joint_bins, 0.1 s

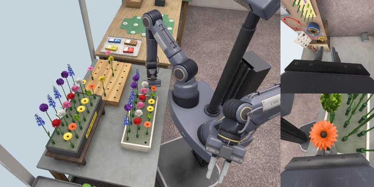R joints 65 39 -9 126 37 34 -3, 186 -320 822, 17 59 -79, 96 -28 0, 13. L joints 13 -34 15 126 -49 57 57, 301 370 1235, 51 51 -69, -71 71 0, 26. Torso joints 577. Base. Camera 618 503 1914, -25 -61 -75, -93 37 1

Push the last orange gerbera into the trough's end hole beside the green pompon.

128 128 128 128 128 128 128 61 128 128 128 128 128 128 128 60 128 128 128 128
